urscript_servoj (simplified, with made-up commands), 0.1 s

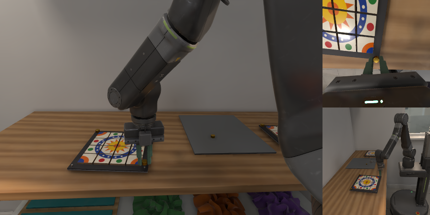R joints -50 35 99 -1 46 -136, 388 289 48, 1 -1 -100, 12 -99 1, 17. Torso joints 456. Base. Camera -71 276 387, 94 -7 -34, -6 -100 3
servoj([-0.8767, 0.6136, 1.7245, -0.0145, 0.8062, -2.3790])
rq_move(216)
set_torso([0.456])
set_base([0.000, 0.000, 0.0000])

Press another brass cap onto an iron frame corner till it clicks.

servoj([-0.8785, 0.6253, 1.7245, -0.0055, 0.7991, -2.4619])
rq_move(234)
